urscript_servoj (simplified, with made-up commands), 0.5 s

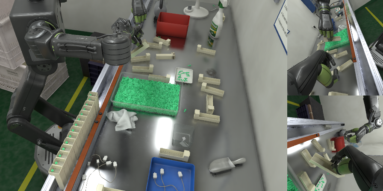R joints 103 38 -108 122 48 -40 12, 474 -19 193, 60 -4 -80, 10 99 3, 0, tips 15 41 124, 24 53 125, 6 53 125, -10 43 56, -22 42 51. L joints 87 49 -82 87 118 -73 -55, 494 183 200, 1 0 -100, -1 100 0, 3, tips 18 -34 107, 18 -61 108, 6 -43 74, -10 -40 66, -21 -39 60. Torso joints 464. Base. Camera 214 -1072 870, 19 69 -69, 97 -23 4
right: servoj([1.7948, 0.6547, -1.8828, 2.1265, 0.8403, -0.7001, 0.2133])
right: rq_move(255)
right: set_thumb([0.015, 0.041, 0.124])
right: set_index([0.024, 0.053, 0.125])
right: set_middle([0.006, 0.053, 0.125])
right: set_ring([-0.010, 0.043, 0.056])
right: set_little([-0.022, 0.042, 0.051])
left: servoj([1.5260, 0.8638, -1.4252, 1.5201, 2.0529, -1.2814, -0.9622])
left: rq_move(246)
left: set_thumb([0.018, -0.034, 0.107])
left: set_index([0.018, -0.061, 0.108])
left: set_middle([0.006, -0.043, 0.074])
left: set_ring([-0.010, -0.040, 0.066])
left: set_little([-0.021, -0.039, 0.060])
set_torso([0.464])
set_base([0.000, 0.000, 0.0000])

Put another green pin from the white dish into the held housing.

right: servoj([1.6171, 0.8403, -1.8355, 2.4204, 0.1003, -0.8856, 0.2165])
right: set_thumb([0.016, 0.052, 0.120])
right: set_index([0.022, 0.047, 0.123])
right: set_middle([0.006, 0.048, 0.123])
right: set_ring([-0.011, 0.044, 0.055])
right: set_little([-0.021, 0.041, 0.052])
left: servoj([1.5279, 0.8622, -1.4247, 1.5176, 2.0540, -1.2842, -0.9622])
left: rq_move(247)
left: set_thumb([0.018, -0.034, 0.106])
left: set_index([0.019, -0.061, 0.108])
set_torso([0.463])
